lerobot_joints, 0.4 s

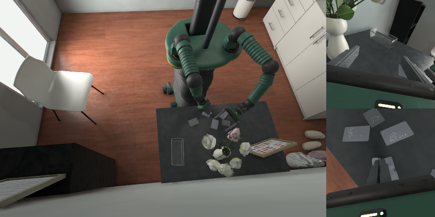R joints 3 80 18 117 163 42 -37, 424 16 754, 39 47 -79, 76 -65 0, 3. L joints 19 81 12 87 90 62 12, 569 34 888, 37 -89 -27, -92 -38 0, 110. Torso joints 734. Base. Camera 844 -508 2105, -36 10 -93, 20 98 3
{"right_j1.pos": 2.7, "right_j2.pos": 80.3, "right_j3.pos": 18.2, "right_j4.pos": 116.5, "right_j5.pos": 162.6, "right_j6.pos": 41.8, "right_j7.pos": -37.4, "right_grip.pos": 3, "left_j1.pos": 19.1, "left_j2.pos": 80.8, "left_j3.pos": 11.7, "left_j4.pos": 87.2, "left_j5.pos": 89.6, "left_j6.pos": 62.2, "left_j7.pos": 12.3, "left_grip.pos": 100, "t1.pos": 734.5, "forward.pos": 0.0, "left.pos": 0.0, "turn_left.pos": 0.0}

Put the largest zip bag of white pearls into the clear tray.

{"right_j1.pos": 3.0, "right_j2.pos": 77.2, "right_j3.pos": 18.6, "right_j4.pos": 119.4, "right_j5.pos": 163.1, "right_j6.pos": 41.8, "right_j7.pos": -37.1, "right_grip.pos": 3, "left_j1.pos": 19.1, "left_j2.pos": 80.8, "left_j3.pos": 11.7, "left_j4.pos": 87.3, "left_j5.pos": 89.6, "left_j6.pos": 62.2, "left_j7.pos": 12.2, "left_grip.pos": 100, "t1.pos": 734.5, "forward.pos": 0.0, "left.pos": 0.0, "turn_left.pos": 0.0}
